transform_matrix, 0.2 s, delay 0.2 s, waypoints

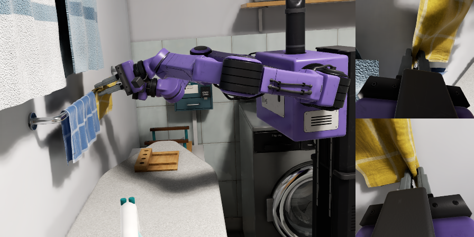R 636 -221 413, 96 -21 20, -19 4 98, 15. L 677 -4 425, 93 -20 -31, -31 6 -95, 16. Base. Camera 620 1264 612, -13 -96 -23, -99 15 -7
right matrix: 0.210 -0.192 0.959 0.636 0.978 0.042 -0.205 -0.221 0.000 0.981 0.196 0.413; gripper: 0.015
left matrix: -0.208 -0.307 0.929 0.677 -0.978 0.064 -0.198 -0.004 0.002 -0.950 -0.314 0.425; gripper: 0.016
base: 0.000 0.000 0.000

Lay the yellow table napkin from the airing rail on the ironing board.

right matrix: 0.211 -0.198 0.957 0.630 0.977 0.046 -0.207 -0.221 -0.003 0.979 0.203 0.411; gripper: 0.007
left matrix: -0.209 -0.305 0.929 0.673 -0.978 0.068 -0.198 -0.004 -0.003 -0.950 -0.313 0.427; gripper: 0.007
base: 0.000 0.000 0.001
